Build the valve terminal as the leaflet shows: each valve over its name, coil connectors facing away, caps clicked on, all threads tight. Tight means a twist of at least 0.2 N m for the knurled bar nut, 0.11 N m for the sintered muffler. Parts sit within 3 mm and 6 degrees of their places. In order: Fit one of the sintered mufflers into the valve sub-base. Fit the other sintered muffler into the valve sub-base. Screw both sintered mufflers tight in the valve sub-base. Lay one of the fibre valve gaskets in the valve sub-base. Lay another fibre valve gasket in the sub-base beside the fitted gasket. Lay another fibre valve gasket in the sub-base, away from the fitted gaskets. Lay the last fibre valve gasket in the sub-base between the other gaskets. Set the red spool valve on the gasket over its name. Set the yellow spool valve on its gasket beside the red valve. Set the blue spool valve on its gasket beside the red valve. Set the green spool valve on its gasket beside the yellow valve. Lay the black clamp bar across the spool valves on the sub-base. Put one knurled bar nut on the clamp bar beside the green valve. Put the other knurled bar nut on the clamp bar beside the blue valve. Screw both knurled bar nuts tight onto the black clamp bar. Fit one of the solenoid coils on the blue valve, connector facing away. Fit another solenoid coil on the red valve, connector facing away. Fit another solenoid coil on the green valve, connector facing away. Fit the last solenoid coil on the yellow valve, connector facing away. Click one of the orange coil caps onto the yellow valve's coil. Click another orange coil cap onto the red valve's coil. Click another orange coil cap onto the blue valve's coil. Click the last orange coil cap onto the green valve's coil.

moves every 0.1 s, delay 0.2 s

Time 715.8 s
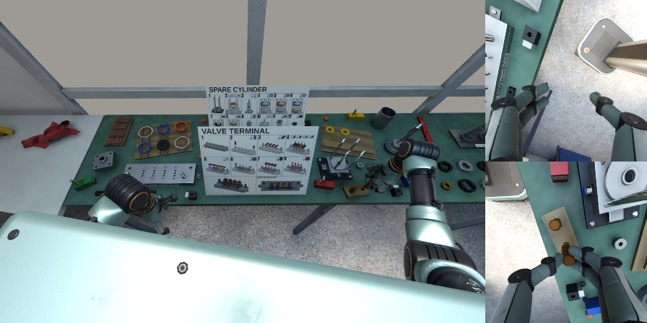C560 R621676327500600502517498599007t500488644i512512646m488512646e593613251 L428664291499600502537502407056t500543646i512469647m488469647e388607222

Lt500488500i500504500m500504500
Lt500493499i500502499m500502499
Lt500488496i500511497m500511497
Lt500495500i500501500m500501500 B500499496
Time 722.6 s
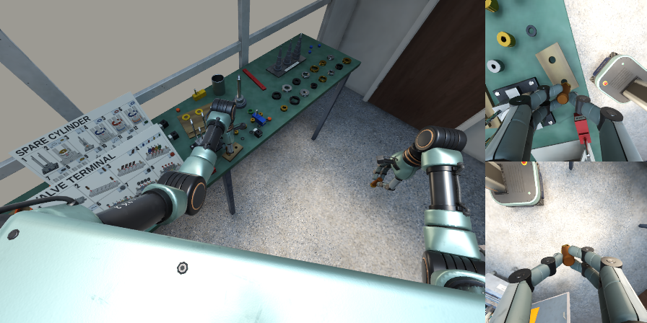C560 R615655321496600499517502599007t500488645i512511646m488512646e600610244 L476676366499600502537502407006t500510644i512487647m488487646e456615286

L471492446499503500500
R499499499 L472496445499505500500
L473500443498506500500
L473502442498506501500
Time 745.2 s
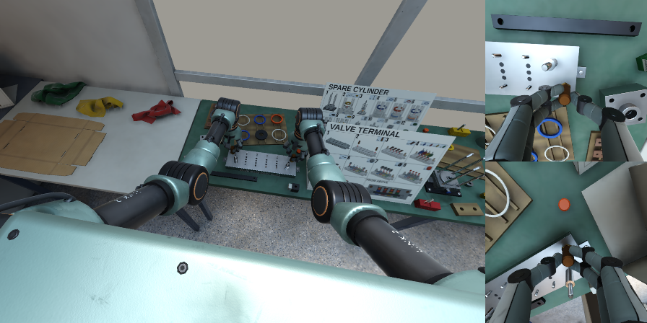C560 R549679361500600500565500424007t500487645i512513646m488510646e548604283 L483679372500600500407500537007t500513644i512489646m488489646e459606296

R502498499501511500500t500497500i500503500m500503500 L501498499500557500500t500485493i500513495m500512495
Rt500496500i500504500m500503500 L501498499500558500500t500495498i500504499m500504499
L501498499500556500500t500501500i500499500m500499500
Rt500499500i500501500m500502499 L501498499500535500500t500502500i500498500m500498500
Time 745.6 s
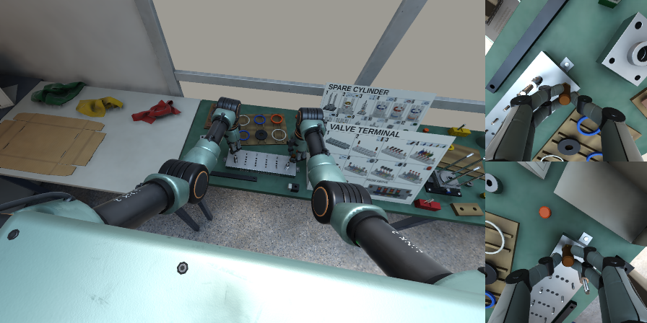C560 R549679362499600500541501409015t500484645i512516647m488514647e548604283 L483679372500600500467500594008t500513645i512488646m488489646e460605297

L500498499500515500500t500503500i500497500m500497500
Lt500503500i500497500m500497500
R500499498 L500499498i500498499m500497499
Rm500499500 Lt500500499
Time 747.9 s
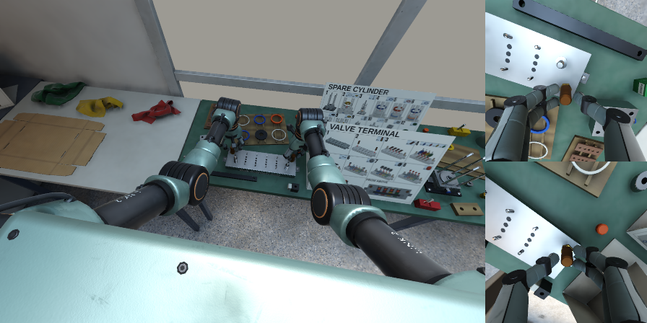C560 R549679361500600500573500568020t500481645i512519647m488518647e548605282 L483679371500600500406500465021t500519645i512482646m488482647e459606296

R501499498500443500500 L500499498500442500500
R501498498500443500500 L501499498501442500500
R501498498500444500500 L501499498501444500500
R501499499500443500500 L501499498500443500500
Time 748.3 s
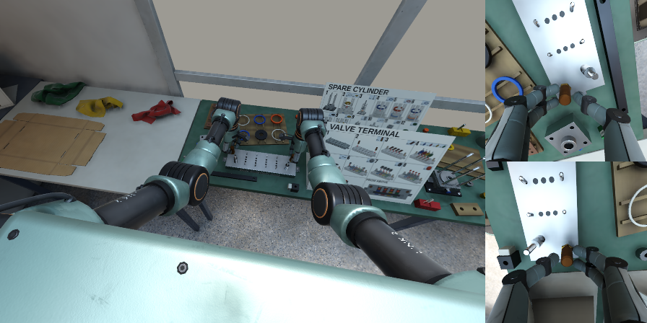C560 R550679361500600500498500600020t500481645i512519647m488518647e548605282 L483679371500600500464500407021t500519645i512482646m488482647e460606296

R501499499500442500500 L501498498500442500500
R501499499501443500500 L501498499500443500500
R501499499501444500500 L501499499500443500500
R500499499500444500500t500504500i500495500m500495500 L500499499500443500500
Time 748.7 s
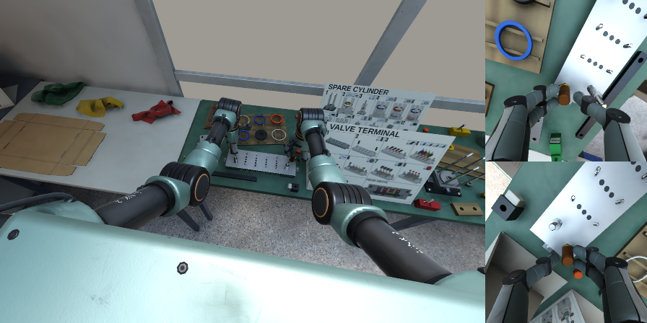C560 R550679361500600500424500565020t500481645i512519647m488518647e548605282 L484679371500600500546500411021t500519645i512482646m488482647e460606296

R500498500500443500500 L500499499500443500500
R500498500500443500500t500504500i500495500m500495500 L500498500501443500500t500496500i500504500m500505500
R500498500500444500500t500504500i500494500m500495500 L500498500501443500500
R500499499500460500500t500504501i500499500m500500499 L500499500500442500500t500496501m500505500
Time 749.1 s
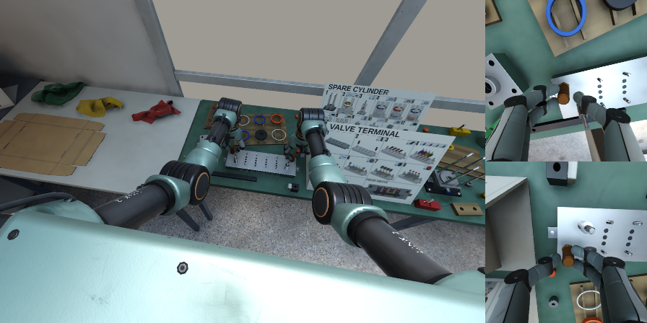C560 R550679361500600500401500487013t500485645i512515647m488514647e548605282 L484679371500600500597500475019t500519645i512483646m488482647e460606296

R500499498500502500500t500502500i500500499 L500499499500442500500t500496501i500504501m500505500
R501499497500540500500t500506497i500492497m500494498 L500498499500457500500t500495500i500499500m500505500
R500499497500555500500t500514492i500485494m500486495 L500499498500499500500i500498500m500500499
R500499497500558500500t500518490i500483493m500482493 L500499498500537500500t500493497i500506498m500505498
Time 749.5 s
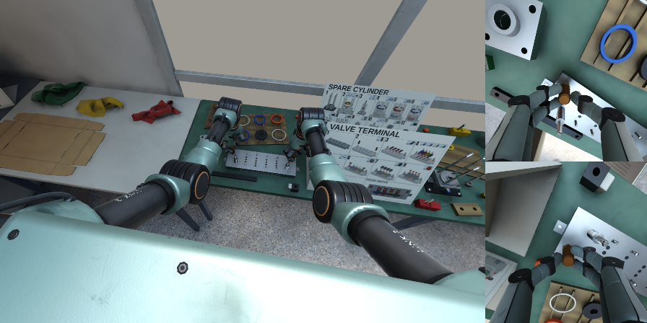C560 R550679361500600500402499481010t500487646i512514647m488514646e548604282 L484679372500600500587500550011t500514646i512486647m488487647e460606297

R500498498500557499500t500520490i500483493m500482493 L500499497500555500500t500486493i500514495m500511495
R500498498500557499500t500521489i500483492 L499499497500558500500t500484492i500516494m500513495
R499498498500557500500 L499498498500557500500t500484492
R499498498500557500500 L500498498500557500500t500485493
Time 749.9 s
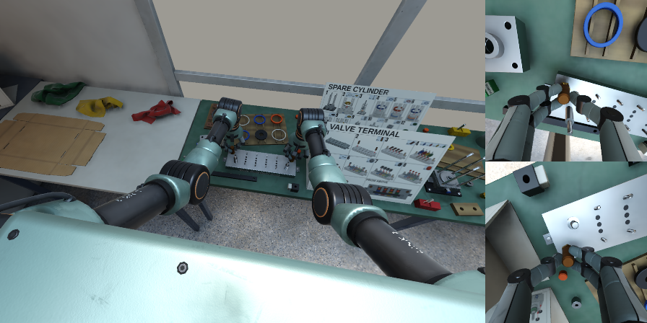C560 R550679361500600500421500561006t500488645i512512646m488511646e548605282 L484679371500600500599500485007t500512645i512486646m488489646e460606296

R499498498500556500500 L500498499500557500500m500510496
R499498499500557500500 L500498499500558499500t500484492i500515494m500512495
R499498499500557500500 L500498499500557499500t500481490i500517493m500514494
R499498499500556500500 L500498499500556499500t500479489i500519492m500515493
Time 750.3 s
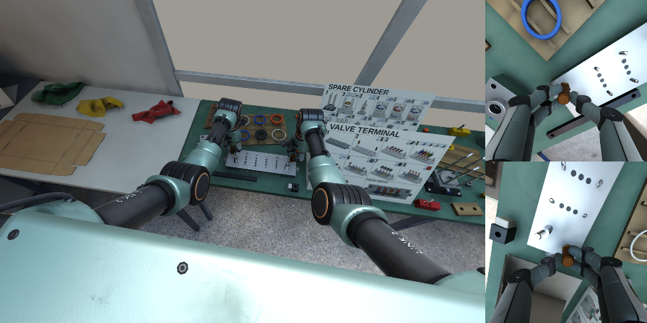C560 R550679360500600500493500600006t500488645i512512646m488510646e548605282 L483679371500600500554500416007t500512645i512486646m488489646e460606296

R500498500500557500500 L500498499500557500500
R500498500500558500500 L501498499500558500500i500518492
R500498500501558500500 L501498499500558500500
R500498500501557500500 L501498499500558499500
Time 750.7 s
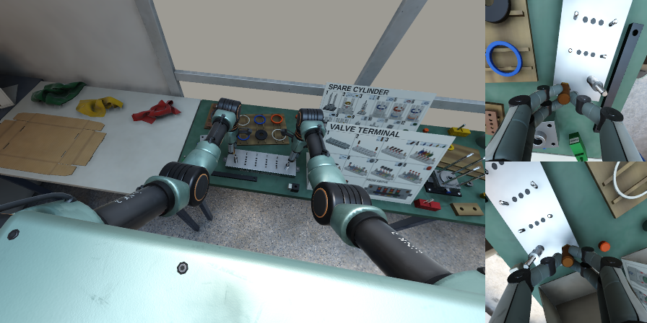C560 R549679360500600499570501572006t500488645i512512646m488510646e548605282 L483679371499600500474500404007t500512645i512487646m488490646e460606296

R501498500500556500500 L502498499500557499500
R501498501500557500500 L502498499500558500500
R501498501500558500500 L502498499500558500500
R502498500500557500500 L502498499500557500500
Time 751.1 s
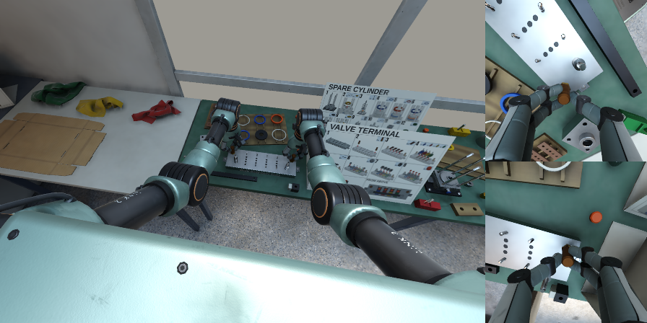C560 R549679361500600500600500495006t500488645i512512646m488510646e548605282 L483679371500600500410500457006t500512645i512487646m488490646e460606296

R502498500500557500500t500513494i500490496m500490496 L502498498500557500500
R502498500501557500500t500502499i500498499m500498499 L502498498500558500500
R503498499501550500500t500499500i500501500m500501500 L503498498500558500500
R502498499500528500500t500498500i500502500m500502500 L502498497499557500500
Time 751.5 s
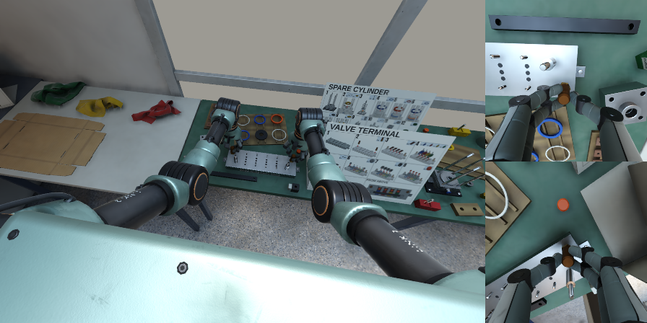C560 R549679361500600500563500422008t500487645i512512646m488511646e548604282 L483679372500600501408500539006t500512645i512487646m488491646e459606296

R502498499500510500500t500497500i500503500m500503500 L502497497499558500500t500485492i500513494m500509496
Rt500497500i500504500m500503500 L501498496500557500500t500495498i500505498m500501499
L501497496500554500500t500501500i500501500m500496501
Rm500500499 L500498496500535501500t500503500i500500499m500493501
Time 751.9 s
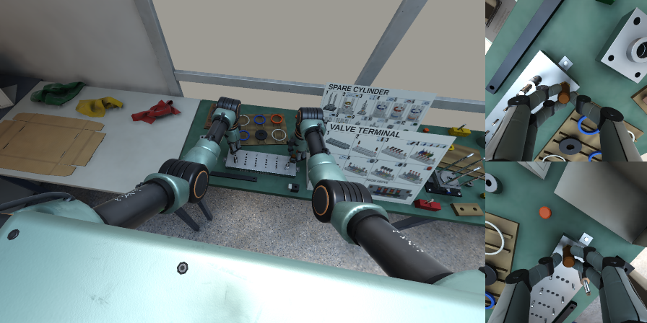C560 R549679361499600500541500409015t500484645i512516646m488516647e548604282 L483679372500600500467500595005t500512645i512484647m488495644e459605296

Rm500500499 Lt500503500i500499500m500491502
L498499498500502500500t500504499i500497499m500491501
Rt500499500m500502500 Lt500504500i500496500m500492501
Ri500501500 Lt500504500i500499500
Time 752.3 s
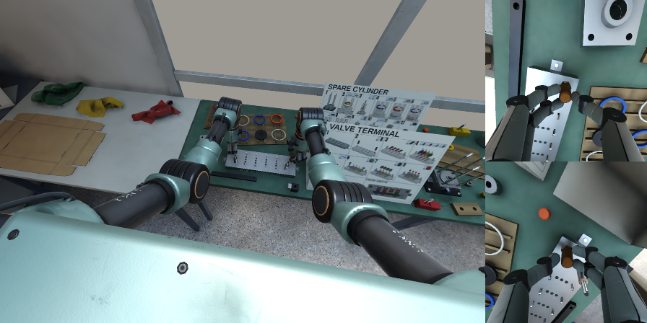C560 R550679362499600500542500409017t500483645i512517646m488516646e548604283 L483679372500600500498500600014t500517645i512483646m488487646e460605297

Rt500498500 Lt500502500
hold
hold
hold
R499498498500476500500m500501500 L500499499500477500500
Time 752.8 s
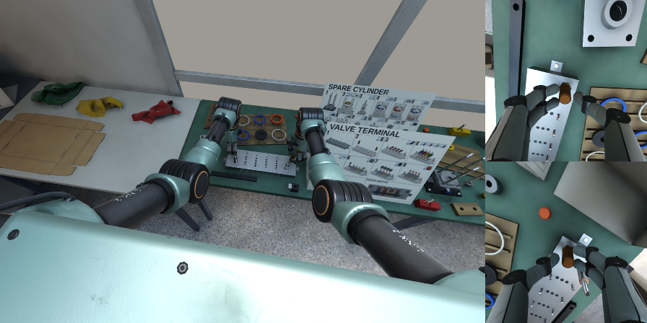C560 R550679362499600500542500409020t500481645i512518646m488518646e548604283 L483679372500600500498500600021t500520645i512482646m488482646e459605297

R499498498500452500500 L499499499500454500500
R499499498500443500500 L499498498500446500500
R499499498500441500500 L499498498500444500500
R499498498501442500500 L499499498500445500500
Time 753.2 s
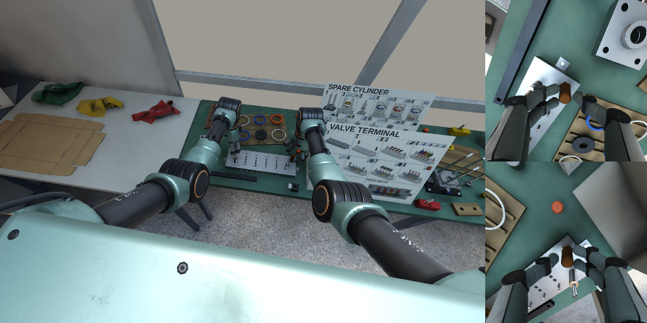C560 R549679361500600500584500446021t500481645i512518646m488519646e548604283 L483679372500600500447500585021t500520645i512482646m488482646e459605297

R499498497501441500500 L499499498501444500500
R500499497500441500500 L499499497501444500500
R500499497500441500500 L500498497500444500500
R501499498500441500500 L500498498500444500500
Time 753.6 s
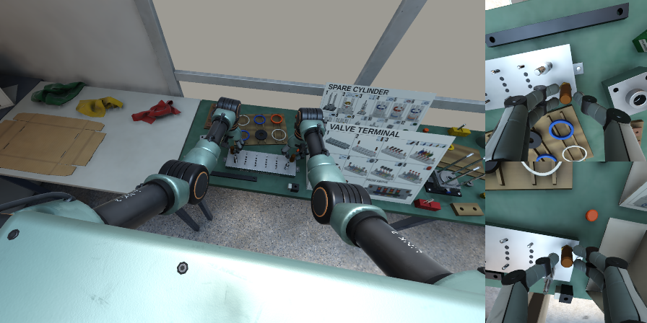C560 R549679361500600500596500528021t500481645i512518646m488519646e548604282 L483679372500600500402500519021t500520645i512482646m488482646e459606296

R501499498500441500500 L500499498500444500500t500497500i500504500m500503500
R501498498500442500500 L500499497500444500500t500496500m500504500
R501499497500442500500 L500499497500444500500t500496500i500504500
R501499498500441500500 L501498498500444500500t500496500i500505500m500504500
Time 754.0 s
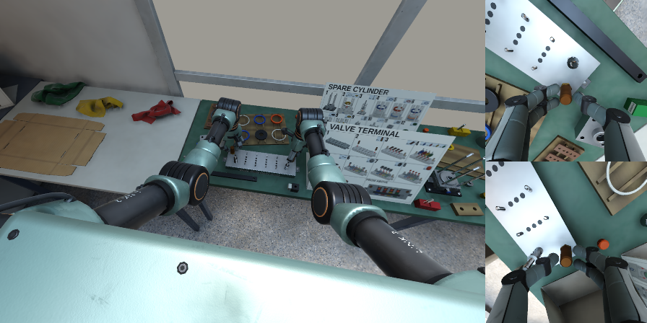C560 R549679361500600500540500592021t500480645i512518646m488519646e548605282 L483679371500600500420500440016t500518645i512484646m488484646e459606296

R501498499500441500500 L501498498500452500500t500496500m500504500
R501498499500441500500 L500499499500489500500t500501500i500505500m500501500
R501499499500441500500 L499499499500529500500i500505500m500499500
R501499499500442500500 L499499499500549500500t500485493i500510495m500512495
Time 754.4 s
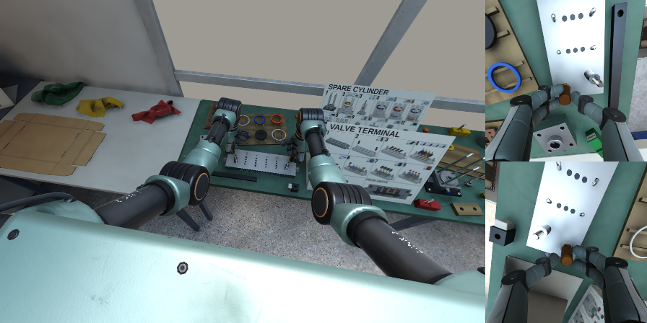C560 R550679361500600500455500589021t500481645i512518646m488519646e548605282 L483679371500600500464499407011t500515646i512489647m488486647e460606296

R500498499500440500500t500503500i500496500m500497500 L499499499500554500500t500471485i500519490m500522490
R500498499500441500500t500504500i500495500m500496500 L499498499500553499500t500462474i500527483m500530483
R500499500500441500500m500496500 L499498501501553499500t500463474i500524486m500530483
R500499500500441500500t500504500i500495500m500496500 L500498501500553500500
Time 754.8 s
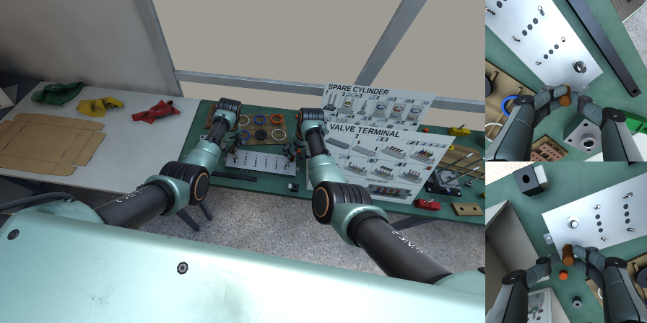C560 R550679361500600500403500523016t500483645i512516647m488517646e548605283 L483679371500600500411500455005t500513644i512493645m488489646e459606296

R500499500500449500500t500504500i500499500m500496500 L501498500500550500500i500527485m500528484
R501499499500490500500t500504500m500496500 L501498499500532500500t500464475i500530483
R501499498500533500500t500499500i500500499m500496500 L502498498500514501500
R501499497501554500500t500501500i500498499m500501500 Lt500465476i500533481m500525485
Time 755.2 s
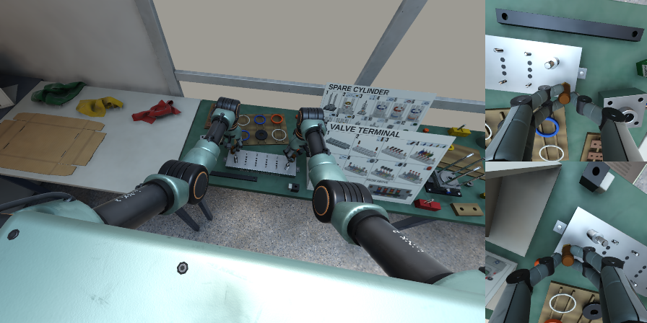C560 R550679361500600500406500465011t500486645i512515647m488513646e549604283 L483679372501600500402501518005t500512644i512488646m488492645e459606296

R500498497501558500500t500515493i500487495m500489495
R500498497500559500500t500530483i500476489m500478489
R499498497500560500500t500538473i500468482m500470483
R499498497500560500500t500533478i500472485m500478488
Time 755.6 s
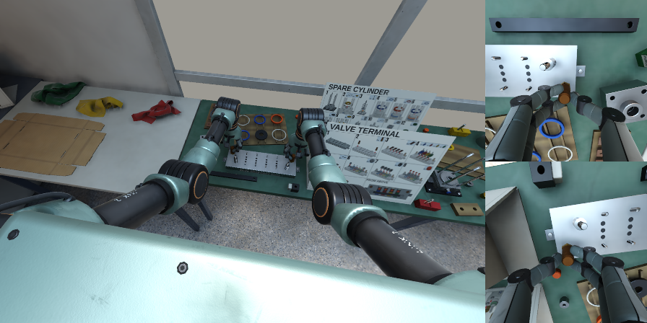C560 R550679361500600500411500545006t500488645i512513646m488509645e548605282 L483679372500600500402500521005t500512644i512488646m488492646e459606297

R498498498501558500500t500530481i500474487m500482491
R498498498501560500500t500533478i500471485m500479489
R498498499500560500500t500536474i500470483m500475485
R499498500500560501500i500472484m500472484
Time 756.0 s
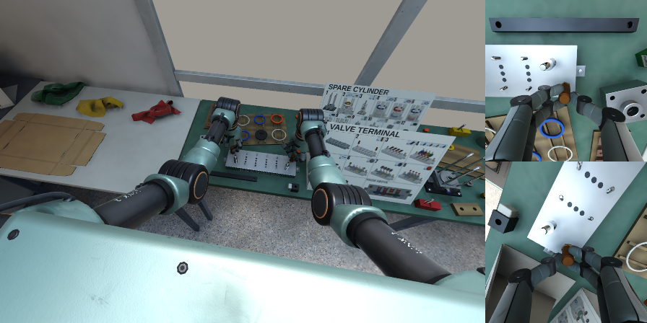C560 R550679360500600500476500597005t500488644i512511646m488510645e548605281 L483679372500600500402500521005t500512644i512488646m488492646e459606297

R501498501500559500500m500469482
R502498501500561500500i500476486m500467482
R503498500500560500500t500535475i500482489m500465481
R503497500500559500500i500487492m500464480
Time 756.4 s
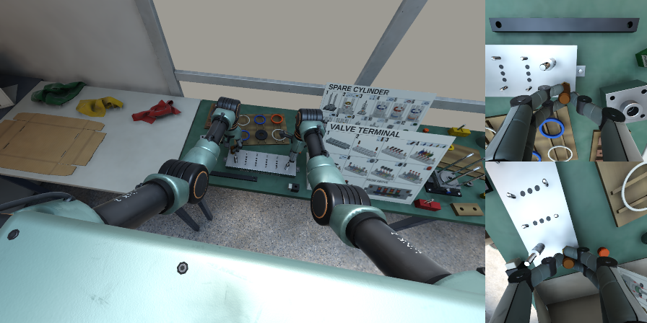C560 R549679360500600500559501581001t500490644i512502643m488514646e548605282 L483679372500600500402500521005t500512644i512488646m488492646e460606297

R503497500500555499500i500493496m500463478
R504497500501536499500m500461477 L501498497
Ri500495497m500460475
Ri500496498m500459475
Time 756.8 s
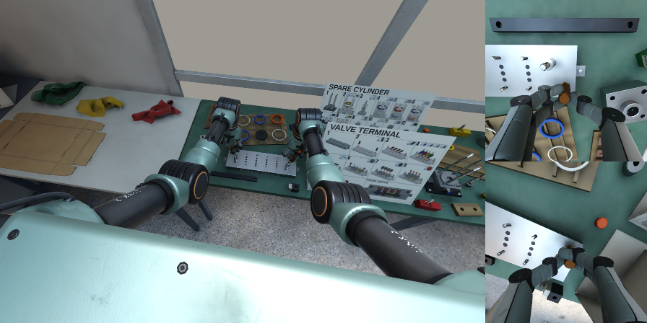C560 R548680361500600499598500522000t500492643i512497641m488516647e548604282 L483679372500600500402501521005t500512644i512488646m488492646e460606296

hold
Rt500526484i500498499m500467483 L501498497500505501500
Rt500510496i500499500m500488496 L502498497500524501500
Rt500499500i500501500m500501500 L502498498500546501500
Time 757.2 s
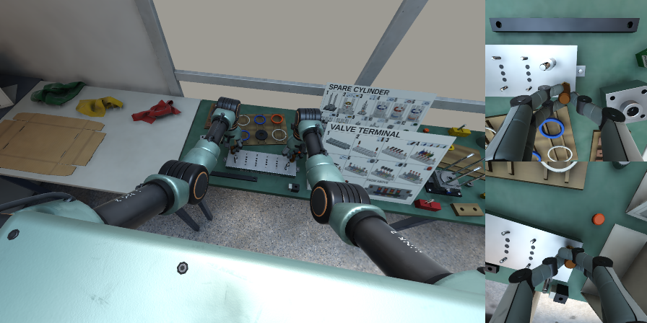C560 R548679361500600499598500520000t500491643i512497641m488516647e548604282 L483679372500600500403501522005t500512644i512488646m488492646e460606296

Rt500498500i500502500m500502500 L502498497500557501500i500534479m500522486
Rt500498499i500504499m500502499 L502498497500557500500i500535479m500518488
Rt500498499i500506500m500503499 L501498496500539500500i500537478m500509494
Rt500490500i500523504m500507499 L501498496501517500500t500466477i500538477m500507496
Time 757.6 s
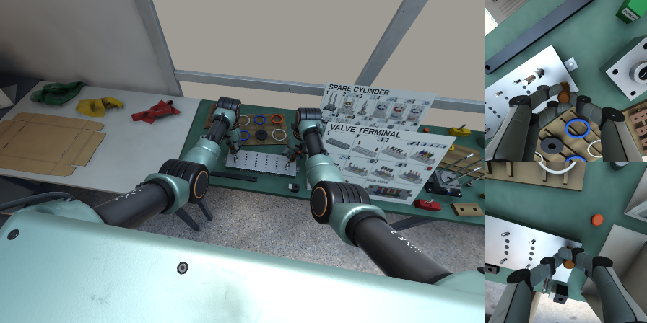C560 R549679361500600500598500519004t500487644i512497640m488518647e547604282 L483679372500600500442500582000t500511643i512486646m488502641e460605296

R503498496500500500500t500487501i500529506m500505500
Rt500489502i500530505m500502500 Li500539476m500505497
Rt500497501i500514503
Rt500501501i500501501
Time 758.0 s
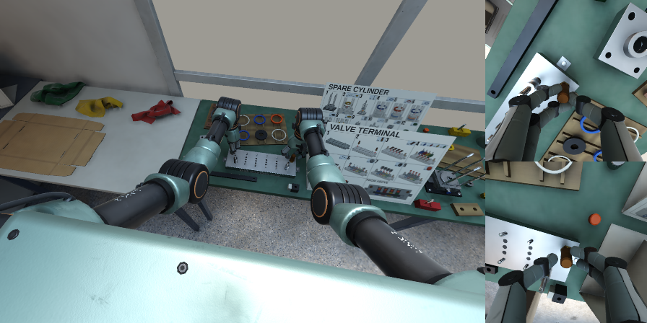C560 R549679361500600500598500519031t500475645i512523645m488523647e547605282 L483679372500600500454500589000t500510643i512486647m488503641e459605296

R499498497i500495500
Ri500495500 Li500539475m500504498
hold
hold
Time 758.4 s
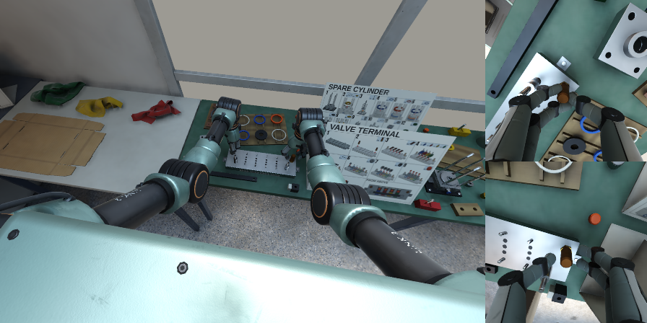C560 R549679361500600500598500519031t500476645i512524646m488523647e547605281 L483679372500600500454500589000t500510643i512486647m488502641e459605296

Lt500471481i500535479m500503498
Lt500487494i500516494m500501500
Lt500501500i500500501m500499500
Lt500502500i500499500m500498500
Lt500502500i500498500m500496500
Lt500502499i500496499m500494500
Lt500510500i500491499m500478503
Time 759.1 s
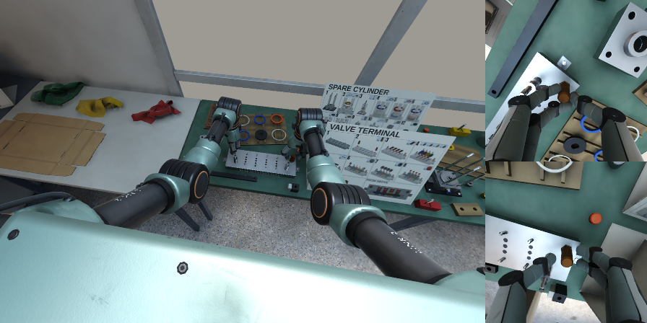C560 R549679361500600500598500519030t500476646i512523646m488523647e547605282 L483679372500600500455500589003t500514644i512484647m488503641e459605296

Lt500512501m500472505
Lt500509502i500496500m500470506
Lt500502501m500483503
R500498498 L499498498m500498502
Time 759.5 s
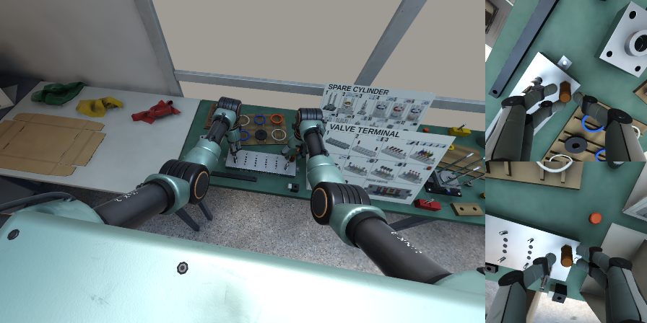C560 R549679361500600500598500519030t500476646i512523646m488523647e547605282 L483679372500600500455500589026t500524644i512479646m488482644e459606297

R500487498500502500500 L497488497500497500500m500504500
R500473498500506500500t500497500i500502500m500502500 L492477496500493500500i500498501m500505500
R499465497500522500500t500489500i500511500m500511500 L474478492500479500500m500503500
R498463497500541500500t500481500i500519500m500519500 L453486485500462500500
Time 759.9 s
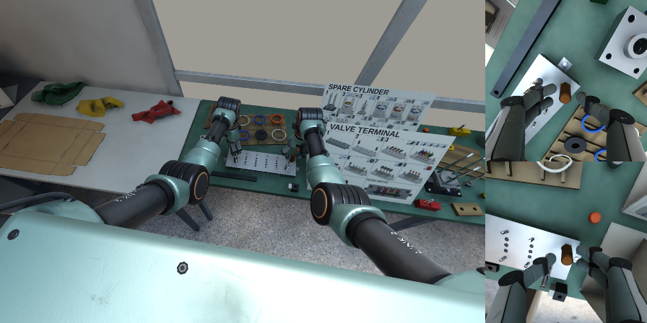C560 R549675361500600500599500517030t500476646i512523646m488523647e546606281 L482676372500600500453500588031t500524645i512477646m488475647e459607295

R497463497500550500500t500476500i500525500m500525500 L442492482500453500500i500501499
R497462496500553500500t500480500i500520500m500520500 L440493483500451500500
R500463494500554500500 L440493483500451500500i500501500
R504465490500553500500 L440493482500451500500
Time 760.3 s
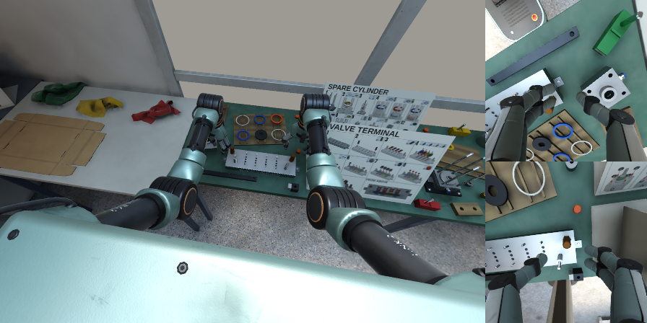C560 R549660360500600501591500459072t500455646i512544647m488544647e544606280 L463670366500600500413500549030t500524645i512477647m488477647e445617287

R515480477499532500500 L442492482499452500500
R528499463499506500500 L442492482499451500500
R535515457500485500500 L443492482500451500500
R536523457500472500500 L443493482500451500500
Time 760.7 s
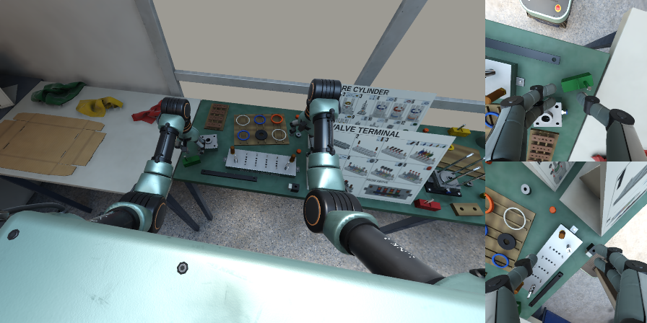C560 R553649353500600500553500415088t500447646i512551647m488552647e546612274 L437667359500600500402500478030t500524645i512477647m488477647e423620279

R536527457499466500500 L441493482500450500500
R535527458499465500500 L441493483500451500500
R536524460500462500500 L442493483499451500500
R536519462500458500500 L443492483500451500500
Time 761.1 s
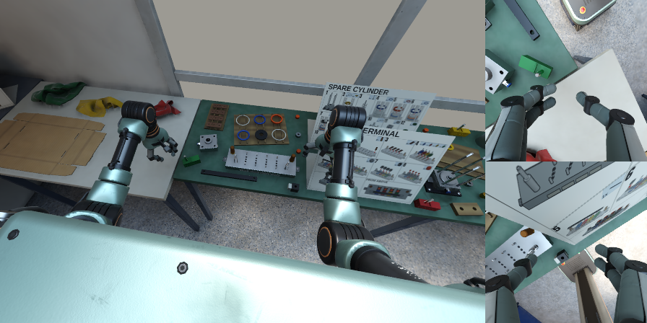C560 R568659335500600500582500443088t500447646i512552647m488552647e557622257 L411664352500600501442501419030t500524645i512477647m488477647e398613272

R534510468500456500500 L442492482500450500500
R528500478500458500500 L444492482500452500500
R518496488500471500500 L451493485500459500500
L462495489500468500500
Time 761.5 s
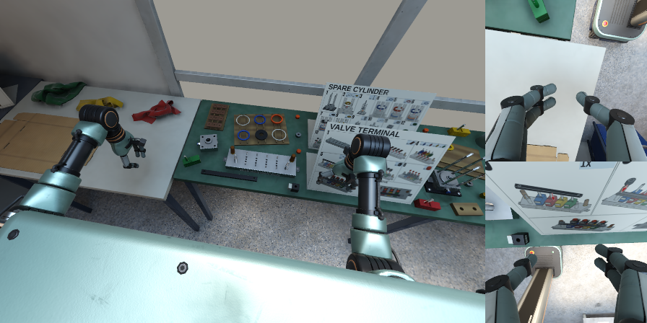C560 R582666321500600500600500501088t500447646i512552647m488552647e572624243 L386662345500600500511500401030t500524645i512477647m488477647e376598265

R501499500500498500500 L479497494500481500500
L492498497
hold
hold
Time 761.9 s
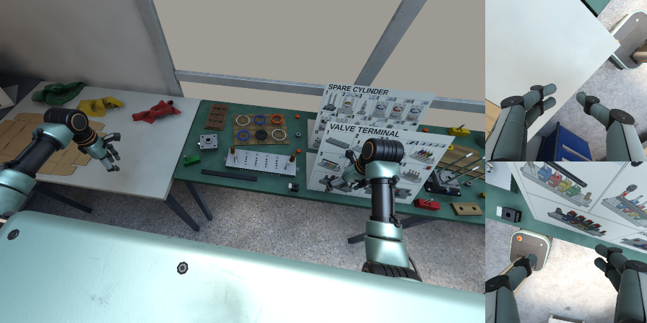C560 R586665319500600500598500519088t500447646i512552647m488552647e574624242 L373660342500600500549500413030t500524645i512477647m488477647e370590263

hold
hold
R500500499 L501499499
R501501500
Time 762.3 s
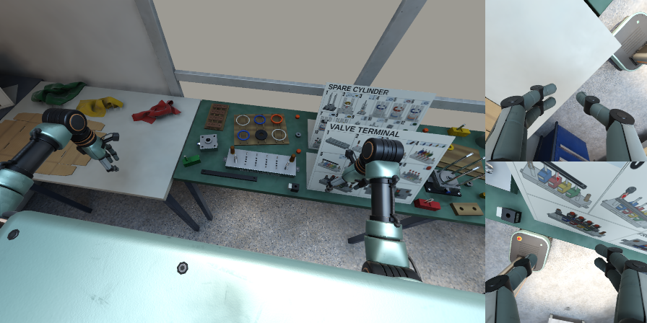C560 R585665319500600500598500519088t500447646i512552647m488552647e574624242 L372660341500600500548500413030t500524645i512477647m488477647e370589263

hold
hold
hold
L501499498t500502501i500498500m500499500
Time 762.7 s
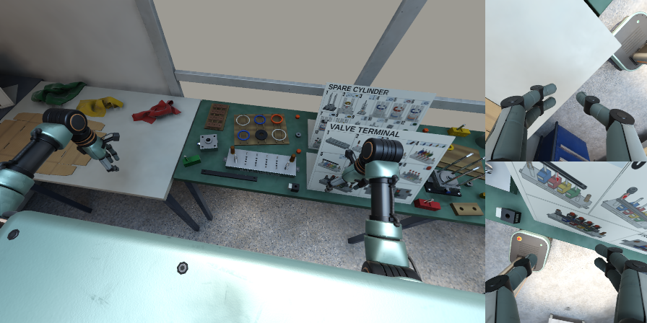C560 R586665319500600500598500519088t500447646i512552647m488552647e574624242 L373660341500600500548500412030t500524645i512477647m488477647e370590263

Lt500512504i500488503m500489503
L501498498500499500500t500526505i500471504m500471504
L501498499t500539501i500462501m500458501
Lt500536498i500464498m500461497
Lt500523496i500474495
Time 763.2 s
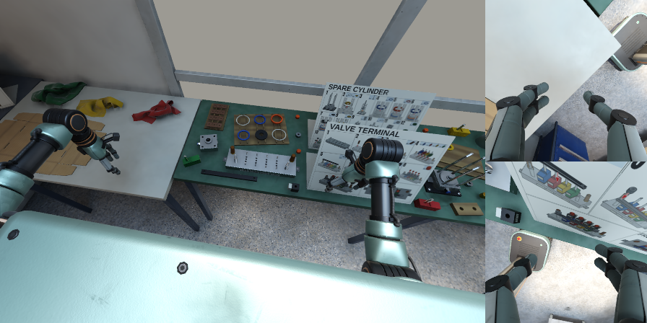C560 R586665319500600500598500519088t500447646i512552647m488552647e574624242 L373660341500600500549500413080t500549650i512452651m488451651e370590263

Lt500514497
Lt500507498i500494498
hold
L504500496t500494499i500507500m500506499
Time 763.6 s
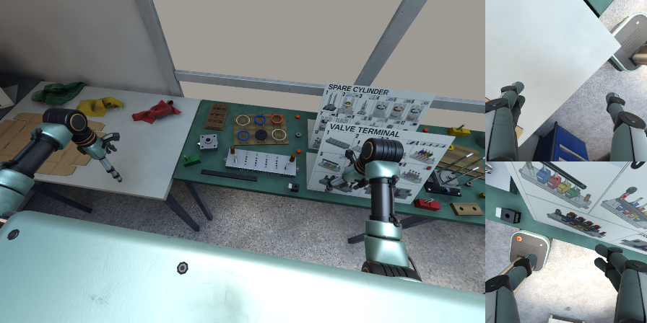C560 R586665319500600500598500519088t500447646i512552647m488552647e574624242 L373660341500600500549500413126t500574646i512427647m488427647e370590263

L512505492t500488499i500512500m500511499
L518508488501500501500i500511500m500511500
L520509486t500491500i500511500m500511500
L518507488t500493500i500511500m500512500
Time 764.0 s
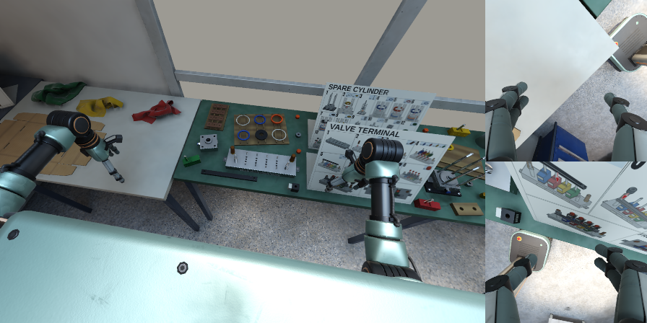C560 R586665319500600500598500519088t500447646i512552647m488552647e574624242 L377662339500600500549501413110t500564646i512437647m488437647e370591260

L510503493t500494500i500511500m500511500
Lt500494500i500511500m500511500
Lt500493500i500511497m500512496
Lt500493499i500511492m500512492
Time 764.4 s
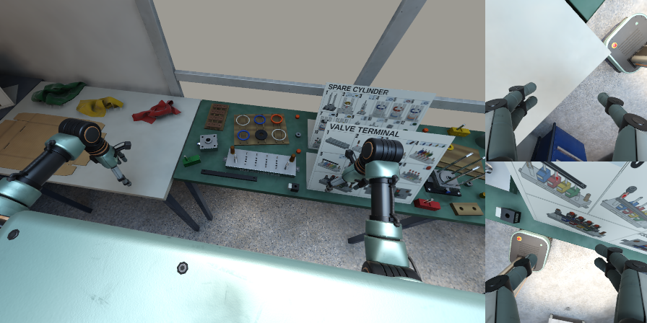C560 R586665319500600500598500519088t500447646i512552647m488552647e574624242 L381665336499600501549501413089t500556646i512450647m488450647e370592258

Lt500492500i500512487m500513486
Lt500491497i500512487m500511488
Lt500491494i500511491m500510492 B501500499
Lt500491491i500504496m500503497 B504502492
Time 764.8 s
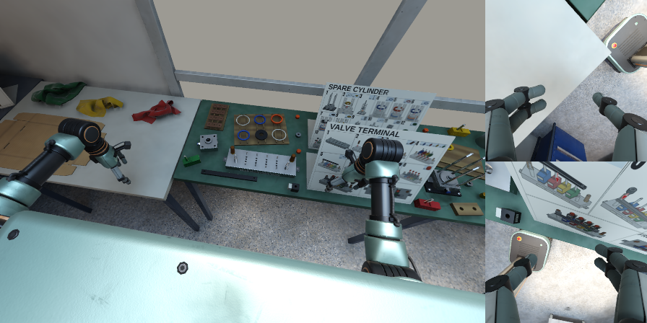C560 R586665319500600500598500519088t500447646i512552647m488552647e574624242 L381665336499600501549501413063t500547645i512466635m488467634e370592258

Lt500488487i500502499m500503499 B510505481
Lt500489490i500503500m500503500 B518509467
Lt500491494 B525512455
Lt500497500i500501500m500501500 B531514444
